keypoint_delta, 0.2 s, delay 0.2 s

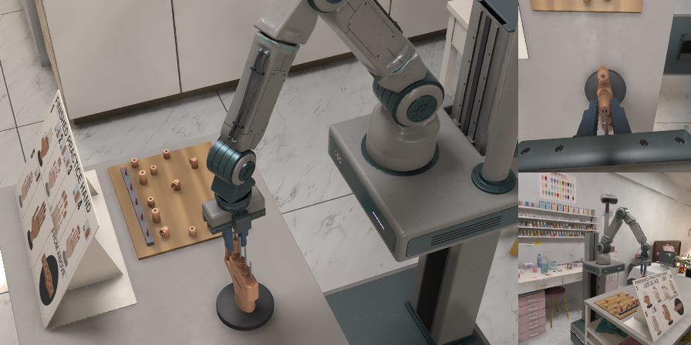R -64 1296 1093, 0 100 1, 90 0 44, 17. Base. Camera 1470, -1 71 70, 100 1 0

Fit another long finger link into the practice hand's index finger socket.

R500508500507500503493500496 B500500500
